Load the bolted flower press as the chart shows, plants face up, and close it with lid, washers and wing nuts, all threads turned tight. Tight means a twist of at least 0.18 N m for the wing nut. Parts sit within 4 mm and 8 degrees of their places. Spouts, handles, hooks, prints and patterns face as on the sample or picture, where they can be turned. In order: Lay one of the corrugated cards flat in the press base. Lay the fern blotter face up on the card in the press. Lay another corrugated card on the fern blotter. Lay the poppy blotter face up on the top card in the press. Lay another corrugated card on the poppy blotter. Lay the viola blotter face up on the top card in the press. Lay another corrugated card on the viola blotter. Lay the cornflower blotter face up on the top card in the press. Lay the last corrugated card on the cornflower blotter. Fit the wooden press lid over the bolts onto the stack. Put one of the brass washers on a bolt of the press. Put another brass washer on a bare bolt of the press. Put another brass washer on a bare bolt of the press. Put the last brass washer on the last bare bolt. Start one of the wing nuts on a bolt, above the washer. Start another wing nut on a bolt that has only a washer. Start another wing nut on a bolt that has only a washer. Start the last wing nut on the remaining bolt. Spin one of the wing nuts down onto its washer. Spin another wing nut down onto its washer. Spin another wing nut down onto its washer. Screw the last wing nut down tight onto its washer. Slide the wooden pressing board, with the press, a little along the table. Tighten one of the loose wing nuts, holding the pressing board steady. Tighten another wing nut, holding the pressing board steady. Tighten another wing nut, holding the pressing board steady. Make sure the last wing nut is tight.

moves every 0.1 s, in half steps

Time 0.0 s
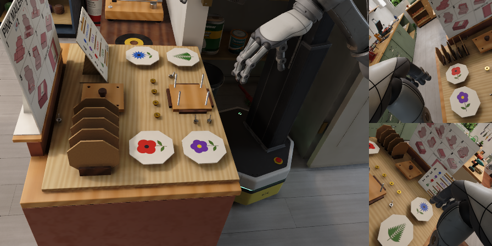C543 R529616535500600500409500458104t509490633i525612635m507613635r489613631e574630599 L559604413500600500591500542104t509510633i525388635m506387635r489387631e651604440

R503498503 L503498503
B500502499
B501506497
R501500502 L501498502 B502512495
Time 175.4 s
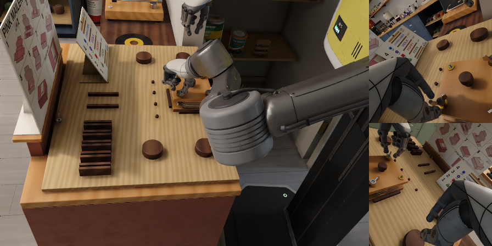C543 R528643525500600500416500446006t516535634i517567635m506547580r489544571e628601574 L515657455497600509571508430007t516466635i516433635m507453579r489456570e535588346

Ri499500500 L502462496i500501500m500500502
Ri499500500 L509458470499496498500
L517468436496490498500e503468451
L520482411496488498500e513474434
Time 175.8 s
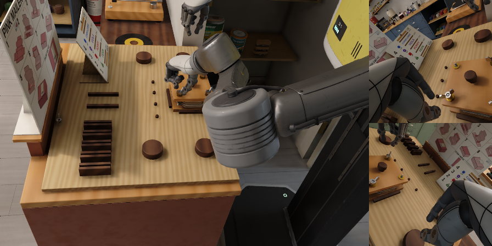C543 R528643525500600500416500446006t516535634i517567635m506547580r489544571e628601574 L517650446497600507574507433007t516466635i517433636m507453580r489456571e535583340

L522494401495486497500
L523500400493486498500
L522502401493486498500
L521502407493486498500e532486432
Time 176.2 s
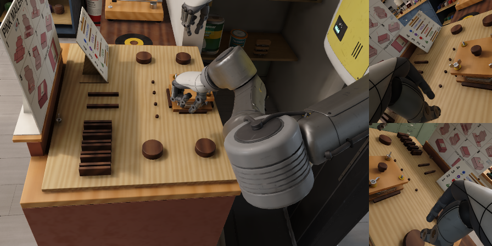C543 R528643525500600500416500446006t516535634i517567635m506547580r489544571e628601574 L522650425498600503581503441007t516466635i517433636m507453580r489456571e541581323

L522504414495488497500e531482438
L516502435495492497500
L511500454496494498500
L506500476
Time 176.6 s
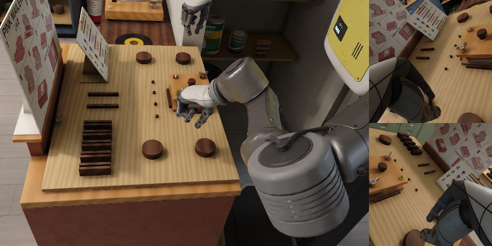C543 R528643525500600500416500446006t516535634i517567635m506547580r489544571e628601574 L526650412500600500584501446007t516466635i517433636m507453580r489456571e548578312

L504500492
hold
hold
B500500503
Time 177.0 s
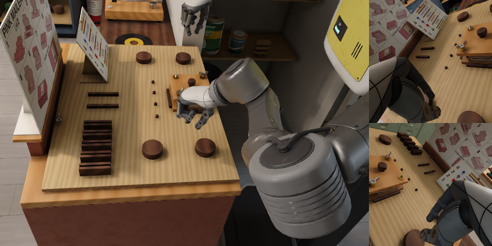C543 R528643525500600500416500446006t516535634i517567635m506547580r489544571e628601574 L526650412500600500584500446007t516466635i517433636m507453580r489456571e548578312

B500500515
B500500532
B500500548
B500500557
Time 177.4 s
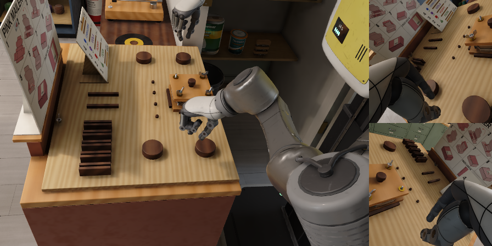C543 R518643511500600500422500437006t516535634i517567635m506547580r489544571e615601572 L528650400500600500590500456007t516466635i517433636m507453580r489456571e559578304

L502500496 B500500559
B500500554
B500500542
B500500525
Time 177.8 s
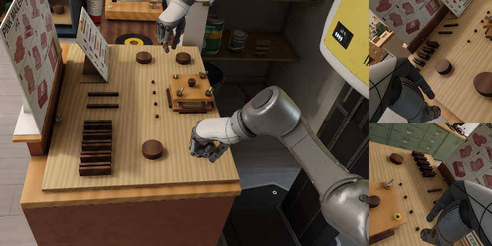C543 R507643492500600500432500426006t516535634i517567635m506547580r489544571e593601566 L533650383500600500595500469007t516466635i517433636m507453580r489456571e579578292

hold
hold
hold
hold
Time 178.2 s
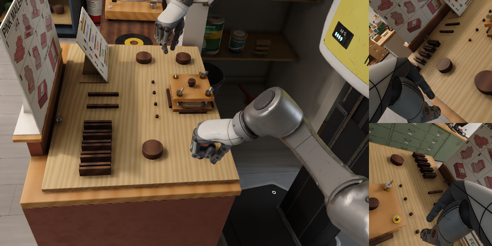C543 R507643492500600500433500426006t516535634i517567635m506547580r489544571e591601565 L534650382500600500595500470007t516466635i517433636m507453580r489456571e581578291

hold
R488502479503496503500t500498500i500502500
R471506459502492506500t499495500i499505500
R455510436502486509500t499492500i500508500
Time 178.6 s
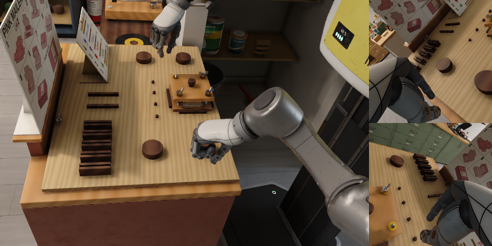C543 R504644487498600501435499424009t516533634i517569635m506547580r489544571e586603563 L534650382500600500595500470007t516466635i517433636m507453580r489456571e581578291

R442514421505482512500t498490500i499510500
R435516416504482515500t499491500i500509500
R434516417504480515500
R432516418503478516500i500503500
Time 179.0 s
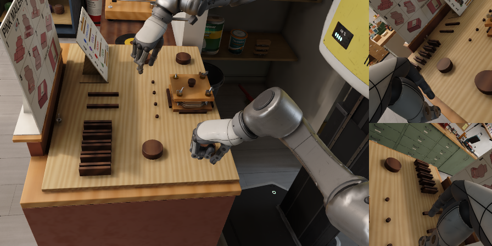C543 R487648468488599503448496414026t514522634i517580635m506547580r489544571e569611551 L534650382500600500595500470007t516466635i517433636m507453580r489456571e581578291

R429516421504476517500e427530431
R426516426505474519500e430522431
R423516429505472522500e432512434
R421518436506468523500e434502436
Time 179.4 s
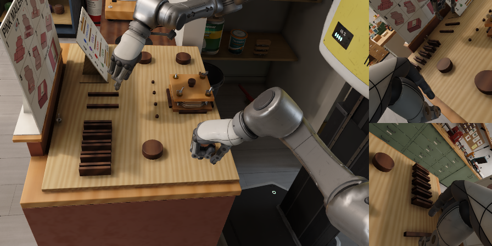C543 R470653451473596503468494406027t514521634i517581635m506547580r489544571e554615536 L534650382500600500595500470007t516466635i517433636m507453580r489456571e581578291

R417518441506466523500
R414516447506464526500
R409518450507464528500
R408518455507462528500
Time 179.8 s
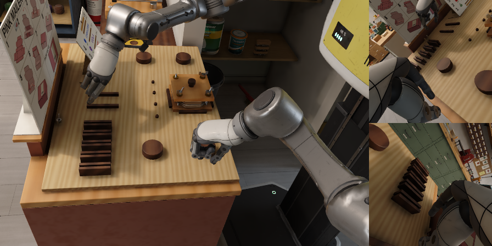C543 R453656440458591499492496400027t514521634i517581635m506547580r489544571e540612522 L534650382500600500595500470007t516466635i517433636m507453580r489456571e581578291

R410522458508464525500
R423532467505474519500
R441542479503484513500
R461542491
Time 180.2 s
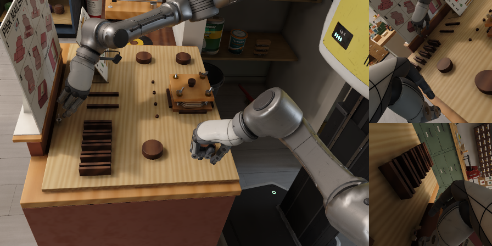C543 R434665432447584493513500401027t514521634i517581635m506547580r489544571e530608507 L534650382500600500595500470007t516466635i517433636m507453580r489456571e581578291

R477532498
R490516500
hold
R504498502
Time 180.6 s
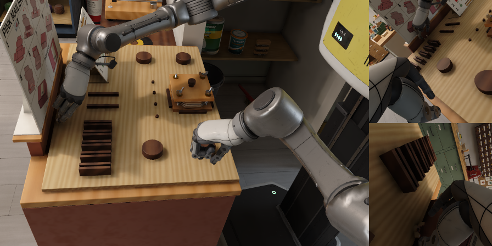C543 R432668431446584493513500401027t514521634i517581635m506547580r489544571e528609502 L534650382500600500595500470007t516466635i517433636m507453580r489456571e581578291

hold
R503500500
R496508498500504500500
R492516496500508500500
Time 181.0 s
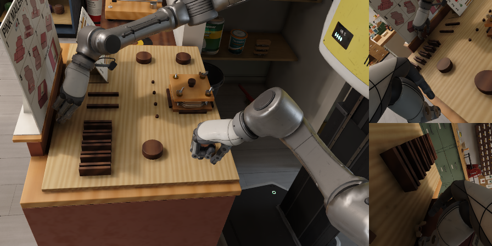C543 R431670431446584494511500401027t514521634i517581635m506547580r489544571e528609501 L534650382500600500595500470007t516466635i517433636m507453580r489456571e581578291

R493520495501508502500
R493518498500506503500
R494514499
R497508500
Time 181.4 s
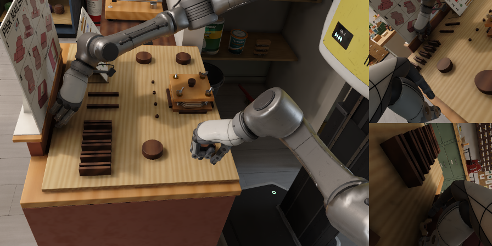C543 R429674431445584495508500400027t514521634i517581635m506547580r489544571e528610497 L534650382500600500595500470007t516466635i517433636m507453580r489456571e581578291

R500502500
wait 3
R503498500
Rt501505500i500497500
Rt501506500i500496500
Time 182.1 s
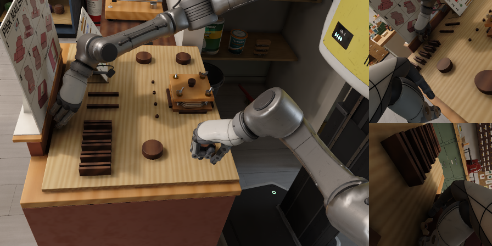C543 R429674431445584496508500400027t514521634i517581635m506547580r489544571e528610497 L534650382500600500595500470007t516466635i517433636m507453580r489456571e581578291

Rt501506500i500496500
Rt501505500i500496500
Rt501504500i500496500
Rt500501500i499496500
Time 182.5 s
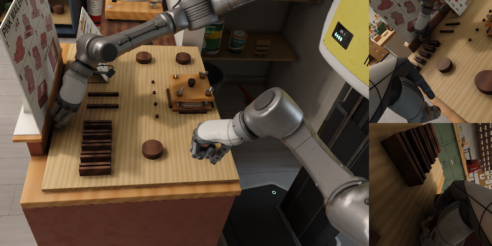C543 R429674431445584496508500400017t515528634i517576636m506547580r489544571e528610497 L534650382500600500595500470007t516466635i517433636m507453580r489456571e581578291

Rt500503499i500497499
Rt501508498i501493498m500500497r500500497
Rt501512497i502490498
Rt501511497i501490498m500500497r500500497
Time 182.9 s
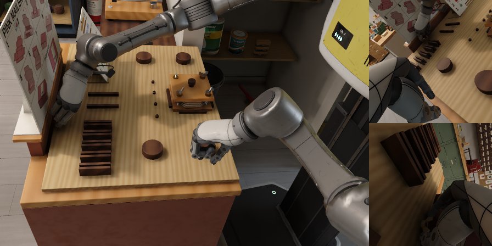C543 R429674431445584496508500400016t515529634i517575635m506547578r489544570e528610497 L534650382500600500595500470007t516466635i517433636m507453580r489456571e581578291

Rt501511498i501489498m500500497r500500497
Rt500510498m500500497r500500497
R510494502t501510498m500500497r500500497
R522490505t501510497m501500497r500501497
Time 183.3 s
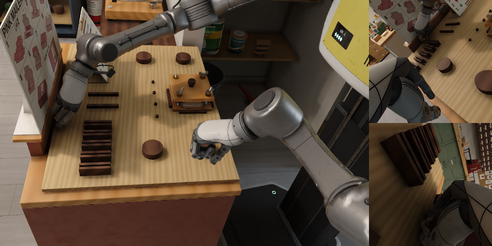C543 R429674431445584496508500400016t515530634i517575635m506547574r489544565e528611497 L534650382500600500595500470007t516466635i517433636m507453580r489456571e581578291

R535490507t501511497m501500497r500501497
R545494510500500500500t501511497m500500497r500501497
R540500511t501510498m500500497r500501497
R527504504t501510498m500501497
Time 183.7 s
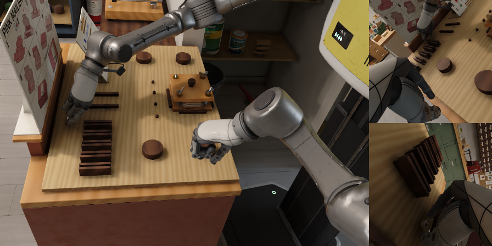C543 R437673433445584496508500400016t515530634i517575635m507547570r489545562e533614506 L534650382500600500595500470007t516466635i517433636m507453580r489456571e581578291

R511504501t501510498r500501499
Rt501511498r500501499
Rt501511498
Rt501511497
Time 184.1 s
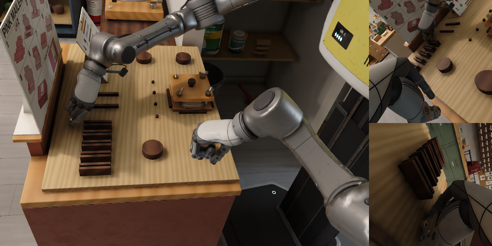C543 R438674433445584496508500400016t515530634i517575635m507548568r489546560e534614507 L534650382500600500595500470007t516466635i517433636m507453580r489456571e581578291

Rt501511497
Rt501511497
Rt500508498i500492498
R503498500t500503500i500497500
Rt500499500i500501500
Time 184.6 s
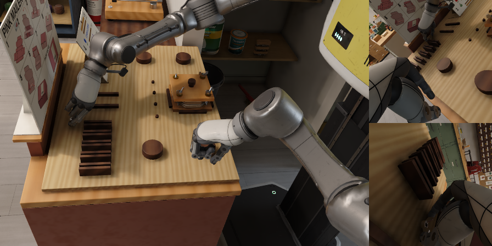C543 R438674433445584496508500400017t515529634i516576636m507548568r489546560e534614507 L534650382500600500595500470007t516466635i517433636m507453580r489456571e581578291

hold
Rt500499500i501501500
hold
Rt499497500i500503500
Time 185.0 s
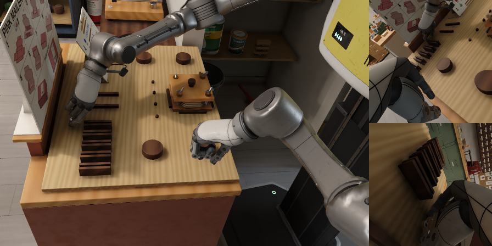C543 R438674433445584496508500400019t515527634i517577636m507548568r489546560e534614507 L534650382500600500595500470007t516466635i517433636m507453580r489456571e581578291

Ri500503500
Rt499496500m500499502r500499502
Ri499500500m500499506r500499506
R504494499t500498500m500498508r500499507
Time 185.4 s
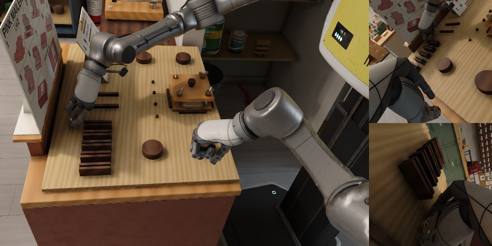C543 R438674433445584496508500400024t514523634i517580636m507547572r489545564e534614507 L534650382500600500595500470007t516466635i517433636m507453580r489456571e581578291

R506474501m500499508r500499506
R508456501499504498500t500499500m500500506r500499505
R506452501492522494500r500499504
R504462502487542487500
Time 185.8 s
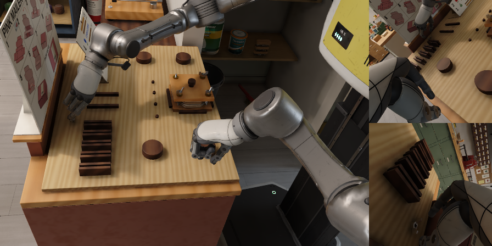C543 R439667434447585498501498400024t514523634i516579636m507547579r489544570e535614510 L534650382500600500595500470007t516466635i517433636m507453580r489456571e581578291

R503476500483554486500
R498488501483558486500
R497492500483558486500
R496492501481556487500
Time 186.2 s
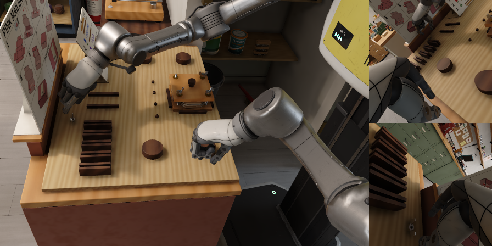C543 R439664434461592507455487412025t514523634i516579636m507547580r489544571e540623504 L534650382500600500595500470007t516466635i517433636m507453580r489456571e581578291

R497494503481556487500
R498494504483558486500
R498494504482558484500
R497494503482556484500
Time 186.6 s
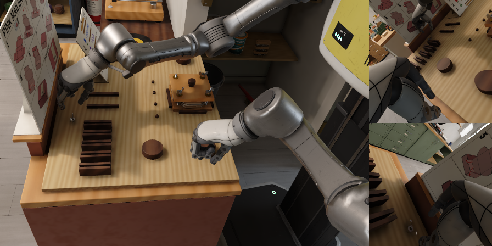C543 R438663435475597506421484441025t514523634i516579636m507547580r489544571e544630493 L534650382500600500595500470007t516466635i517433636m507453580r489456571e581578291

R497494503484556484500
R498496504484556484500
R498502504484554487500
R497510503487548487500
